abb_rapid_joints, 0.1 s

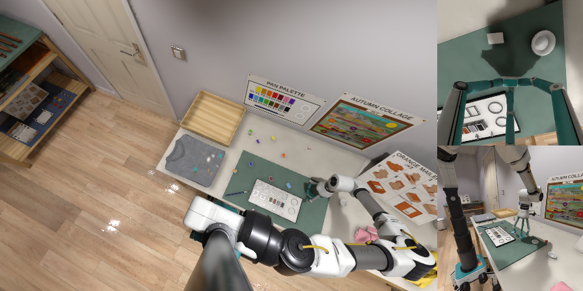R joints 70 73 -111 86 -90 55 -28, 365 -445 847, -13 4 -99, -75 -66 7, 26, tips 0 -21 199, 18 13 200, -13 7 198. Torso joints 542. Base. Camera 25 10 2041, 33 15 -93, 40 -92 -1
MoveAbsJ [69.5,72.6,-111.4,86.0,-89.5,55.3,-28.2], vmax, fine, tool0;
g_MoveTo 25.9;
Set_thumb [0.0,-21.0,199.1];
Set_index [18.1,12.9,199.6];
Set_middle [-12.8,7.4,197.5];
Set_torso [541.8];
Set_base [0.0,0.0,0.0];

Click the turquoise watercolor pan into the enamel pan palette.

MoveAbsJ [70.4,74.1,-110.9,96.1,-93.8,56.1,-4.9], vmax, fine, tool0;
g_MoveTo 10.9;
Set_thumb [0.0,-15.0,197.7];
Set_index [12.7,4.3,197.5];
Set_middle [-12.9,7.3,197.4];
Set_base [0.1,0.0,0.0];
